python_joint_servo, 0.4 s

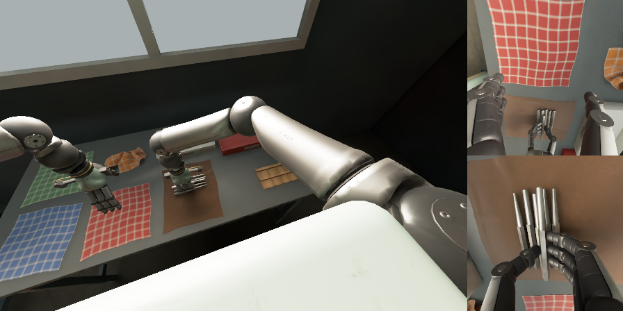R joints 82 -8 -112 69 -67 -4 -12, 507 91 863, 6 0 -100, -100 0 -6, 9, tips 0 -15 144, 23 12 146, 0 11 146, -23 11 146. L joints 110 54 -126 106 -67 5 -41, 498 340 986, 1 0 -100, 100 0 1, 126, tips 0 76 145, 23 -74 147, 0 -74 147, -23 -74 147. Torso joints 829. Base. Head -18 54. Camera 126 -20 1546, 56 -18 -81, -31 -95 0
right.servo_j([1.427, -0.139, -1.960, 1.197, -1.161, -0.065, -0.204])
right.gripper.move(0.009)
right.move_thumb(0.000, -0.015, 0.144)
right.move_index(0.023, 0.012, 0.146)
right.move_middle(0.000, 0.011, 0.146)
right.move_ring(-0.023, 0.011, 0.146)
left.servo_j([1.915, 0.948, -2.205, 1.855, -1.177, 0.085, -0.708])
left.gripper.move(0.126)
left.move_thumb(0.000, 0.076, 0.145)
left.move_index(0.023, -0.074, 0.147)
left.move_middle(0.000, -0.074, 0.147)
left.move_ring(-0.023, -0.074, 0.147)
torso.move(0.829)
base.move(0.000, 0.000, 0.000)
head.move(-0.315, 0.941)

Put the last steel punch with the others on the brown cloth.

right.servo_j([1.427, -0.131, -1.960, 1.208, -1.161, -0.069, -0.201])
right.gripper.move(0.000)
right.move_thumb(0.000, -0.003, 0.139)
right.move_index(0.023, 0.005, 0.143)
right.move_middle(0.000, 0.001, 0.142)
right.move_ring(-0.023, 0.003, 0.143)
